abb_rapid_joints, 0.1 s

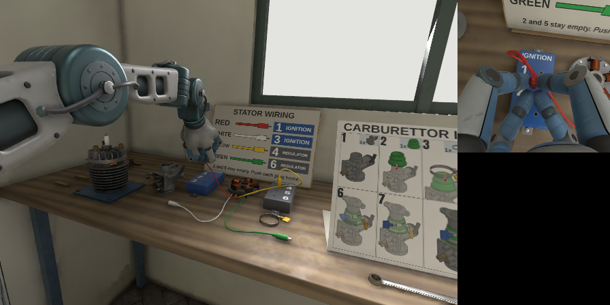R joints 102 -116 61 36 -6 44 134, 696 27 112, 58 21 -78, -28 -85 -44, 10, tips 0 -19 157, 18 0 156, 0 10 154, -10 0 154. Torso joints 531. Base. Camera 119 -434 316, 81 53 -25, 55 -83 4
MoveAbsJ [101.9,-115.6,60.9,36.5,-5.6,44.4,134.1], vmax, fine, tool0;
g_MoveTo 10.0;
Set_thumb [0.0,-19.0,156.7];
Set_index [17.9,0.0,156.0];
Set_middle [0.0,10.0,153.7];
Set_ring [-10.4,0.0,153.8];
Set_torso [531.2];
Set_base [0.0,0.0,0.0];

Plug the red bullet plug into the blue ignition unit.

MoveAbsJ [100.0,-114.7,61.1,36.1,-3.4,45.3,134.8], vmax, fine, tool0;
g_MoveTo 0.0;
Set_thumb [0.0,-9.2,152.3];
Set_index [5.9,0.0,150.4];
Set_middle [0.0,3.3,150.0];
Set_ring [-3.6,0.0,150.1];
